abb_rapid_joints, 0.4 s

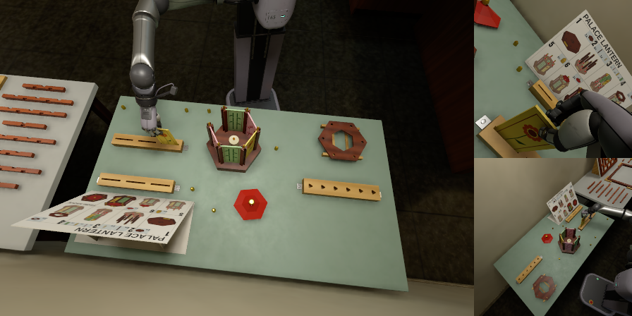R joints 111 87 61 82 -95 -49 13, 489 -501 163, -5 2 -100, 96 -26 -5, 0, tips 13 31 104, 19 44 105, 5 44 105, -8 34 52. Torso joints 766. Base. Camera 902 -283 865, -35 6 -93, 15 99 1
MoveAbsJ [111.3,86.6,61.3,82.3,-95.2,-49.4,13.4], vmax, fine, tool0;
g_MoveTo 0.0;
Set_thumb [12.8,31.4,103.8];
Set_index [19.5,44.2,104.9];
Set_middle [5.2,43.8,105.2];
Set_ring [-8.2,34.0,52.3];
Set_torso [765.8];
Set_base [0.0,0.0,0.0];

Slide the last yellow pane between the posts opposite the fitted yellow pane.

MoveAbsJ [117.9,88.4,66.1,86.7,-91.8,-59.1,4.6], vmax, fine, tool0;
Set_thumb [13.7,40.6,100.5];
Set_index [18.4,40.1,103.0];
Set_middle [4.5,37.7,102.0];
Set_ring [-8.2,34.0,50.4];
